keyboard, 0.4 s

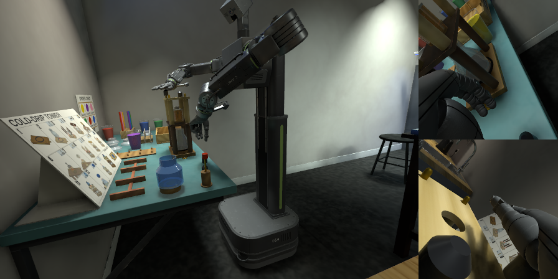R -220 15 988, -11 88 -46, -21 -47 -86, 25, tips 47 88 62, 23 121 81, 4 129 86, -15 122 82, -33 103 71. L -40 180 782, 1 100 1, 52 1 -86, 38, tips 12 -14 104, 20 -64 105, 5 -64 105, -8 -34 55, -18 -33 50. Base. Camera 1032, -2 24 97, 100 7 0

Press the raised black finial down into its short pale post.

L> f28
